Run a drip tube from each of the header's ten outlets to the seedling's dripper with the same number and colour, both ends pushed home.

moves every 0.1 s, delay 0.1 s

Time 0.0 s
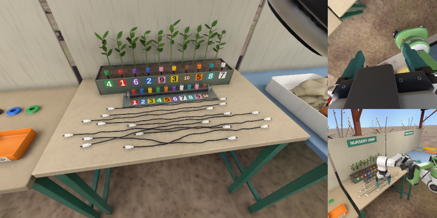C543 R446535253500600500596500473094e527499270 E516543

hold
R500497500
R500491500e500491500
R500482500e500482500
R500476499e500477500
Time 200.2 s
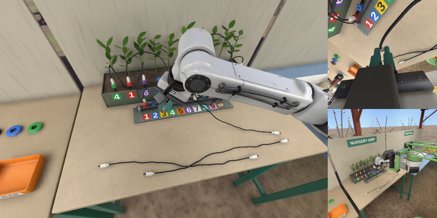C550 R499595327472595516589531466011e594557289 E488550

R503505523513489491500e494489506
R501513521513489491500e493495505
R499520520513489491500
R498524520513489491500
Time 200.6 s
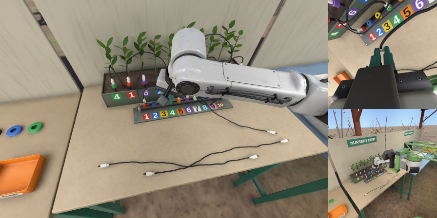C550 R500600338482593531597523489011e591554291 E488550

R497524520514489492500
R498525520514489492500
R498523520513489492500e492504502
R497521521512490492500
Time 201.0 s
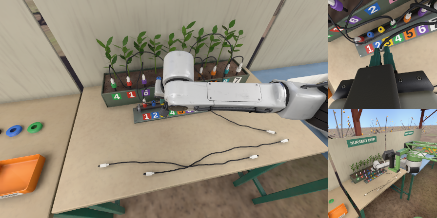C550 R499609345486589544599513506011e587557292 E488550

R497516522510492493500
R496511522508493495500
R497506519506495497500
R498503514503497498500
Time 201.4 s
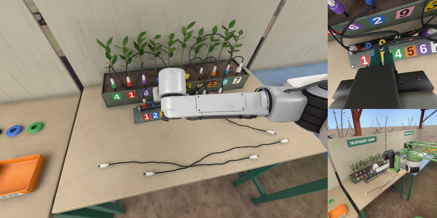C550 R497616354488583555598502518011e583559293 E488550

R498500508502499499500
R499499503
hold
hold
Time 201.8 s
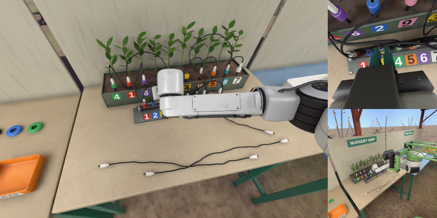C550 R497616357489582557598500520011e582559293 E488550

hold
hold
hold
R500502500501500500500e500497501
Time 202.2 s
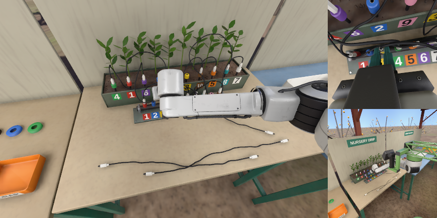C550 R497616357488582557598500520011e582559293 E488550

R500504500e500500500
R500506499501500500500
R500507499
R501509500499500500500
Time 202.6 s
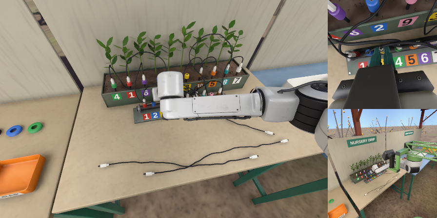C550 R497618357489581558598500520011e582560293 E488550

R500511500
R500515500497500499500
R500520499496500499500
R500524499
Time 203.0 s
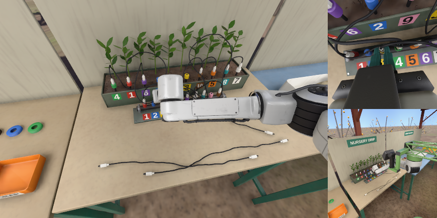C550 R497620358489581557598500520011e582561293 E488550

R500527499495500499500e495508499
Re495505500
hold
hold
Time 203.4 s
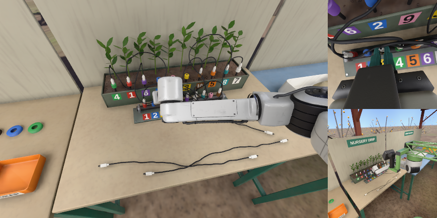C550 R497621358488581558598500520011e582562293 E488550

R500520499495500499500
R500508499497500500500
R500497499499500500500e502495501
R500494499500500500500
hold
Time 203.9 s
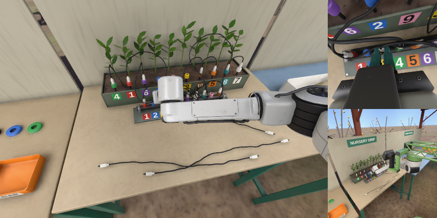C550 R497621357488581557598500520011e582561292 E488550

hold
R500493499501500500510
R500493499501500500508
hold
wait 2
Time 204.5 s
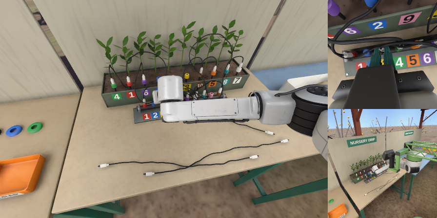C550 R497620357488581558598500520019e582561293 E488550

R501498499
R500500500
R501496497
R501491493499499500500
